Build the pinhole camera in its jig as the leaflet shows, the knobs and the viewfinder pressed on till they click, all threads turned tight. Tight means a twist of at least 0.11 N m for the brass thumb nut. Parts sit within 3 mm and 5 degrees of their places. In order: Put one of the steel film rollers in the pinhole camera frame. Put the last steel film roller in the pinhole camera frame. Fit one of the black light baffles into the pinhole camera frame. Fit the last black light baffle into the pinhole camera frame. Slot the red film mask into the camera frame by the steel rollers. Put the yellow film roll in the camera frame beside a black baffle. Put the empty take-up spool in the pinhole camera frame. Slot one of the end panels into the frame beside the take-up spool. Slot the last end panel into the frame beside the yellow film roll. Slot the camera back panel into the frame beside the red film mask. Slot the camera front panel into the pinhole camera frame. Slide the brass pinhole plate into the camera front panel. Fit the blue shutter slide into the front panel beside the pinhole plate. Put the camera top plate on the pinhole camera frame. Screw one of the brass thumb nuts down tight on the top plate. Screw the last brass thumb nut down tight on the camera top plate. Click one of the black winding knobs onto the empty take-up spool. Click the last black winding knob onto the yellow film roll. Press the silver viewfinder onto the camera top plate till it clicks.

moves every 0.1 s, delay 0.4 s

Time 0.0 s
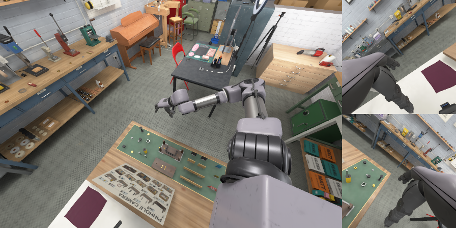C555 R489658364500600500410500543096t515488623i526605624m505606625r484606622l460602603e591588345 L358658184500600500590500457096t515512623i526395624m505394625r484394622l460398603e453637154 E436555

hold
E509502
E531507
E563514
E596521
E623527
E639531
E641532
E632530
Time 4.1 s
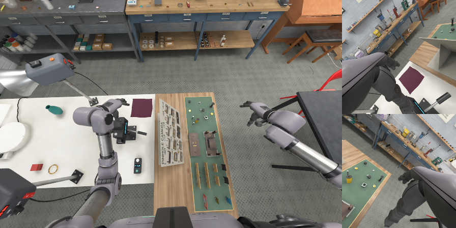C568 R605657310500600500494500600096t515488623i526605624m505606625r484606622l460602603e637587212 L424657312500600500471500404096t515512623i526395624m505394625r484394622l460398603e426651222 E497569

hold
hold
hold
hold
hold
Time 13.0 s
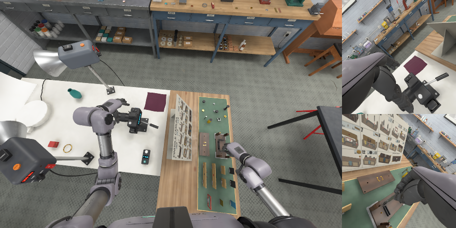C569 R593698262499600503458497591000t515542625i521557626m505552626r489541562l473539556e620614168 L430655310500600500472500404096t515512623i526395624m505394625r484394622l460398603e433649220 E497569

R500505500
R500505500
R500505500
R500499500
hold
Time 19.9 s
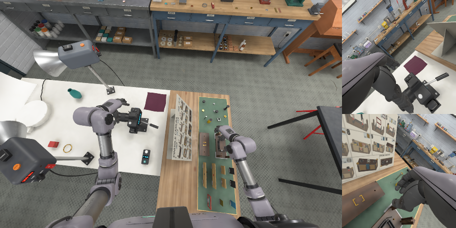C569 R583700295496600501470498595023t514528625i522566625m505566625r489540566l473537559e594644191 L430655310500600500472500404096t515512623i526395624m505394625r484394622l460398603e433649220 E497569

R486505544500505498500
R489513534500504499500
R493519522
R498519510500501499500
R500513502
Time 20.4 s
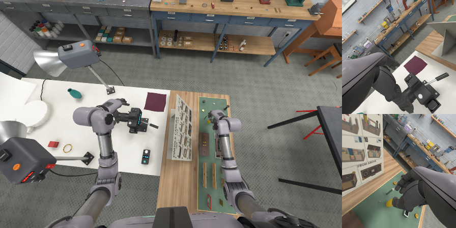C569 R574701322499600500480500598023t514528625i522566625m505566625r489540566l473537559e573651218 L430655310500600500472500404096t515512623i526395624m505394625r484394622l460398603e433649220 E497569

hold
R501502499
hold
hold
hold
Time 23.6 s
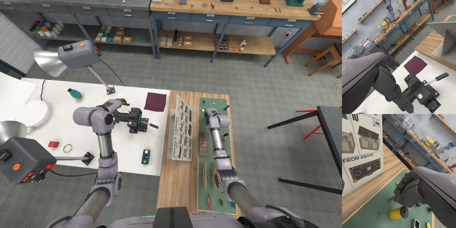C569 R573713327500600500483500599001t515538624i521555625m505553625r489540564l473537558e568651224 L430655310500600500472500404096t515512623i526395624m505394625r484394622l460398603e433649220 E497569

R518473466500483500500
R523490455500477501500
R526499448500473501500
R526500449500473502500
R526500448500473502500
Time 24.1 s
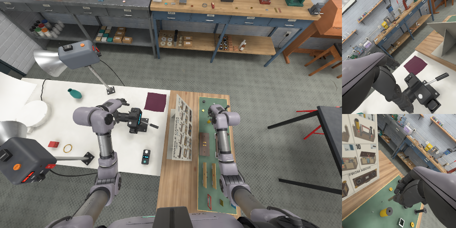C569 R576691322501600502473499596001t515539624i521555625m505553625r489541562l473538556e580650216 L431655310500600500472500404096t515512623i526395624m505394625r484394622l460398603e433649220 E497569

R525501449500474502500
R521508458500478502500
R516514468500483501500
R510518481500490501500
R504517492
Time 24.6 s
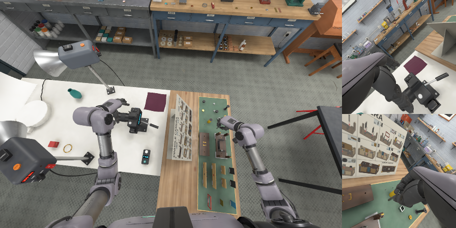C569 R589690295499600502432498573001t515539624i521555625m505553625r489541562l473538555e619629197 L431655310500600500472500404096t515512623i526395624m505394625r484394622l460398603e433649220 E497569

R500510498
hold
hold
hold
hold
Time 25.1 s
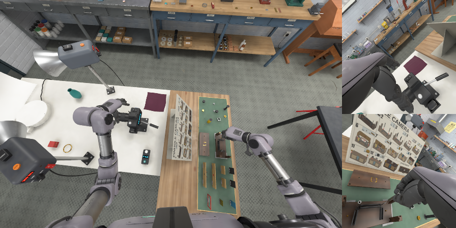C569 R594698283497600502418497558001t515539624i521555625m505553625r489541562l473538555e624623195 L430655310500600500472500404096t515512623i526395624m505394625r484394622l460398603e433649220 E497569

R502501500
R502502500
R501503500
R500504500
R500505500
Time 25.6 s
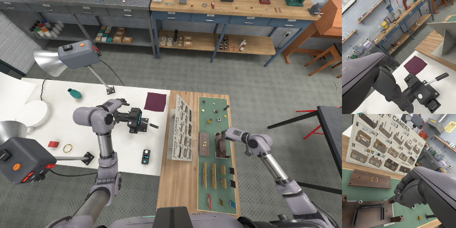C569 R595698283497600502418497558001t515539624i521555625m505553625r489541562l473538555e624623195 L430655310500600500472500404096t515512623i526395624m505394625r484394622l460398603e433649220 E497569

R500505500
R500504500
R500504500
R500505500
R500506500
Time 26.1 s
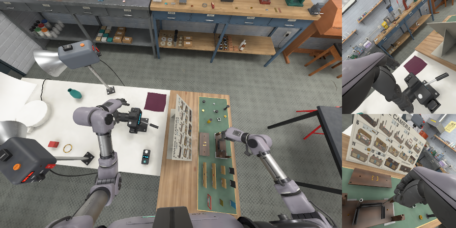C569 R595700283497600502418497558001t515539624i521555625m505553625r489541562l473538555e623624195 L430655310500600500472500404096t515512623i526395624m505394625r484394622l460398603e433649220 E497569

R500505500
R500505500
hold
hold
hold
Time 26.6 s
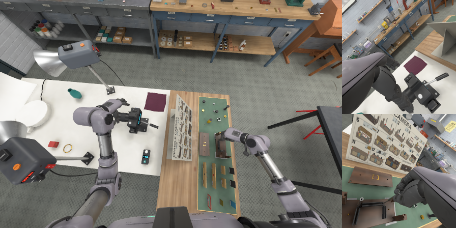C569 R595703283497600502418497558001t515539624i521555625m505553625r489541562l473538555e621627195 L430655310500600500472500404096t515512623i526395624m505394625r484394622l460398603e433649220 E497569

R500505501499500499500
R500511501
R499513501499500499500
R499513500
R500512501499500499500
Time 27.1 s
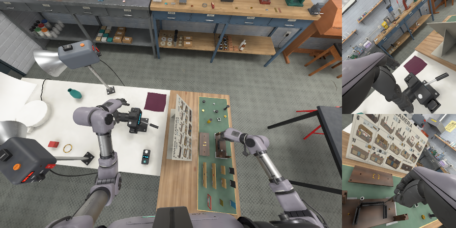C569 R595704283498600502418497558001t515539624i521555625m505553625r489541562l473538555e619628195 L431655310500600500472500404096t515512623i526395624m505394625r484394622l460398603e433649220 E497569

R500513500
R500511500
R499509500
R500505500
hold
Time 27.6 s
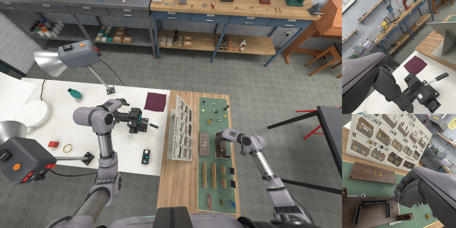C569 R595711283499600500418499558001t515539624i521555625m505553625r489541562l473538555e613634197 L430655310500600500472500404096t515512623i526395624m505394625r484394622l460398603e433649220 E497569

hold
Rt500502500i500499500
Rt501500500i500499500m500499500
Rt500499500i500501500m500501500
hold
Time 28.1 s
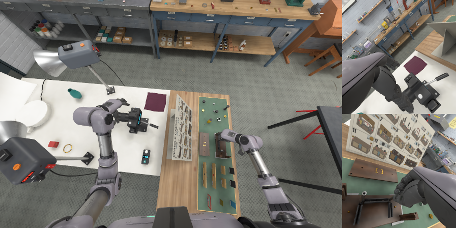C569 R595714283499600500418500558000t515539624i521555625m505553625r489541562l473538555e611635197 L431655310500600500472500404096t515512623i526395624m505394625r484394622l460398603e433649220 E497569

Rt500499500i500502500m500502500
Rt500498500i500502500m500502500
Rt500495500i500505500m500506500
Rt500492500i501508500m500509500r500500502l500500502
Rt500494500m500508500r500499503l500499503
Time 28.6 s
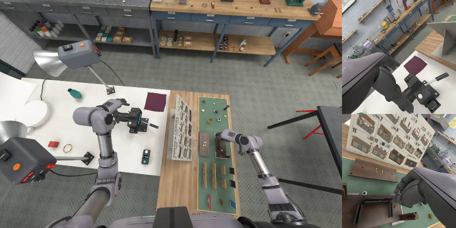C569 R595714283499600500418500558003t515537625i521556625m505554625r489541562l473538555e611635197 L430655310500600500472500404096t515512623i526395624m505394625r484394622l460398603e433649220 E497569

Rl500499503
Rr500500502
Rl500500501
R500495500r500500501l500500501
R500486500
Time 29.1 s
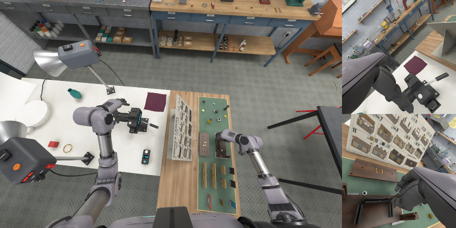C569 R595714283499600500418500558019t515530625i522564625m505564625r489540565l473537558e611635197 L430655310500600500472500404096t515512623i526395624m505394625r484394622l460398603e433649220 E497569

R501477500
R501470500
R500472500
R500478500
R499486500
hold
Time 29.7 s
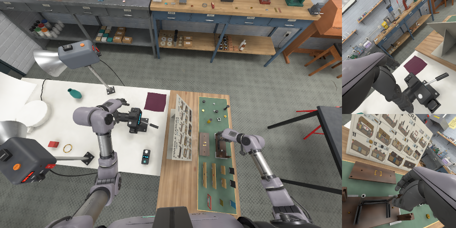C569 R595707283500600500418500558020t515530625i522565625m505564625r489540566l473537559e618630196 L430655310500600500472500404096t515512623i526395624m505394625r484394622l460398603e433649220 E497569

R500499500
hold
hold
hold
B499500499
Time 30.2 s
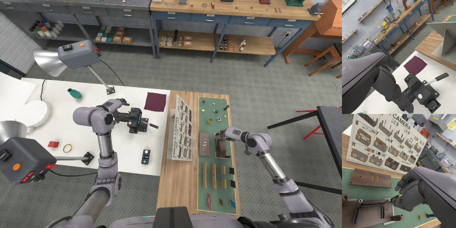C569 R595698283499600500418500558020t515530625i522565625m505564625r489540566l473537559e623624195 L430655310500600500472500404096t515512623i526395624m505394625r484394622l460398603e433649220 E497569

B494500490
B485500474
B474500457
B465500444
B461501437
B461501436
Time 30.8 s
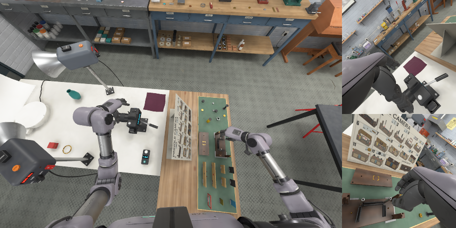C569 R597698280499600500420500560020t515530625i522565625m505564625r489540566l473537559e623624190 L433655310500600500469500405096t515512623i526395624m505394625r484394622l460398603e434649220 E497569

B464501441
B471500452
B482500469
B492500486
hold
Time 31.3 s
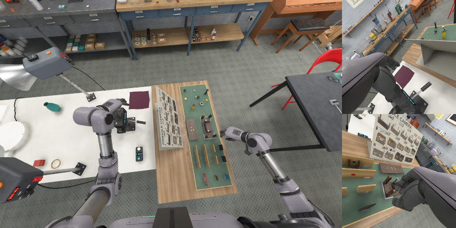C569 R598697274499600500421500562020t515530625i522565625m505564625r489540566l473537559e622623184 L435654309500600500467500406096t515512623i526395624m505394625r484394622l460398603e433647219 E497569

hold
hold
hold
hold
R498500501500494500500t500501500i500499500m500499500
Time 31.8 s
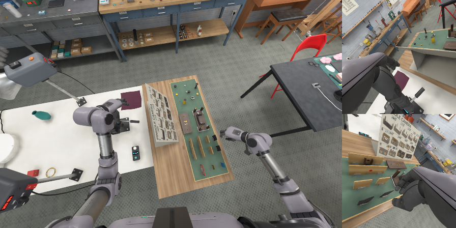C569 R592697283499600500420500559020t515530625i522565625m505564625r489540566l473537559e618623195 L428654314500600500470500405096t515512623i526395624m505394625r484394622l460398603e429648223 E497569

R496501501500487501500
R494501502501480502500
R492502502500476502500
R491502503500471502500
R490502504500469502500
R490503504500468501500
